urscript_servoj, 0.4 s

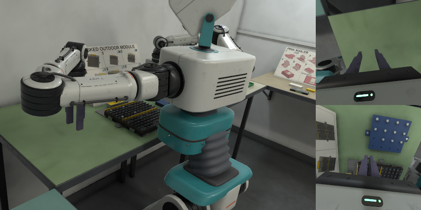R joints 113 35 -115 101 -74 76 -38, 460 -163 80, 0 -1 -100, -99 -13 1, 8. L joints 82 90 -74 133 96 -96 -38, 300 360 91, 0 0 -100, 99 14 0, 50. Torso joints 288. Base. Camera -501 755 551, 66 -65 -38, -66 -74 13
servoj([1.9692, 0.6067, -2.0088, 1.7612, -1.2831, 1.3321, -0.6591]) # right
rq_move(239) # right
servoj([1.4385, 1.5706, -1.2906, 2.3275, 1.6694, -1.6777, -0.6676]) # left
rq_move(156) # left
set_torso([0.288])
set_base([0.000, 0.000, 0.0000])

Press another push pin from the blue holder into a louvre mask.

servoj([1.9274, 0.3326, -1.9497, 1.6137, -1.2343, 1.3175, -0.5332]) # right
rq_move(255) # right
servoj([1.4403, 1.5711, -1.2888, 2.3266, 1.6727, -1.6795, -0.6686]) # left
set_torso([0.287])
